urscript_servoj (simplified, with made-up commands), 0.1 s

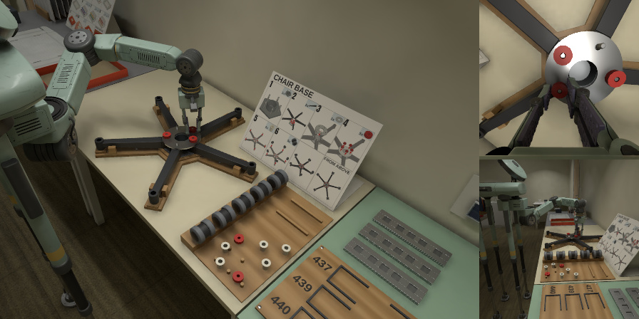R joints -51 109 83 112 70 89 60, 666 -60 81, 0 0 -100, -85 53 -1, 27. Torso joints 530. Base. Camera 40 -884 828, 55 51 -66, 72 -70 6
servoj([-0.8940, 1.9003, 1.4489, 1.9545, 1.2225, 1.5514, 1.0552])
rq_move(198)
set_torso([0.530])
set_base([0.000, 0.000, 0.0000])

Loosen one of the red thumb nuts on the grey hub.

servoj([-0.8945, 1.9000, 1.4494, 1.9581, 1.2254, 1.5523, 0.5375])
rq_move(255)
set_base([0.000, 0.000, 0.0002])
